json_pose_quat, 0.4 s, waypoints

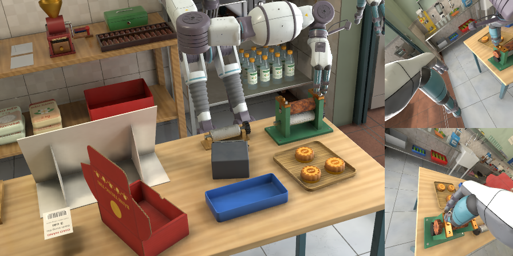R 706 132 177, 0 0 -100, 84 -54 0, 5, tips 22 45 153, 30 71 155, 6 72 155. L 546 422 299, 0 0 -100, -100 0 0, 119, tips 21 14 152, 30 -130 154, 6 -130 154. Base. Camera 2026 -712 959, -83 23 -51, 31 95 -9
{"right": {"position": [0.706, 0.132, 0.177], "rotation": [0.000, 0.876, 0.482, 0.000], "gripper": 0.005, "thumb": [0.022, 0.045, 0.153], "index": [0.030, 0.071, 0.155], "middle": [0.006, 0.072, 0.155]}, "left": {"position": [0.546, 0.422, 0.299], "rotation": [0.000, 0.707, -0.707, 0.000], "gripper": 0.119, "thumb": [0.021, 0.014, 0.152], "index": [0.030, -0.130, 0.154], "middle": [0.006, -0.130, 0.154]}, "base": [0.000, 0.000, 0.000]}

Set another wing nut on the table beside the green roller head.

{"right": {"position": [0.703, 0.132, 0.177], "rotation": [0.001, 0.643, 0.766, 0.001], "gripper": 0.000, "thumb": [0.023, 0.056, 0.150], "index": [0.030, 0.062, 0.152], "middle": [0.006, 0.068, 0.153]}, "left": {"position": [0.546, 0.423, 0.300]}}
